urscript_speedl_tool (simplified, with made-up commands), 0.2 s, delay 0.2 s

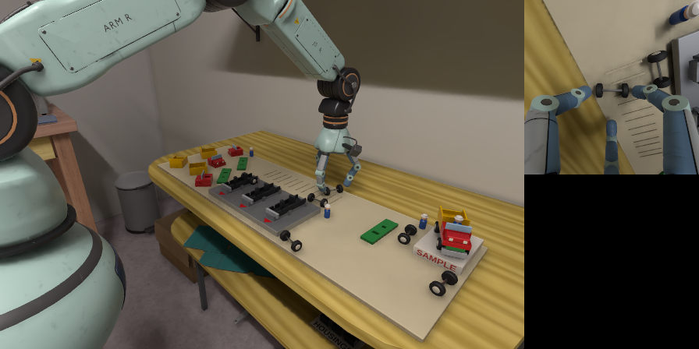R 175 345 719, 0 100 1, -99 0 16, 66, tips 0 -41 146, 36 20 146, -35 20 146. Base. Camera 384, -1 41 91, 100 2 0

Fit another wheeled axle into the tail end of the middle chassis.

speedl(in_tool([-0.001, -0.001, 0.008, 0.00, 0.00, 0.00]), a=5)
rq_move(137)
set_thumb([0.000, 0.000, 0.000])
set_index([0.000, 0.000, 0.000])
set_middle([0.000, 0.000, 0.000])
set_base([0.000, 0.000, 0.00])
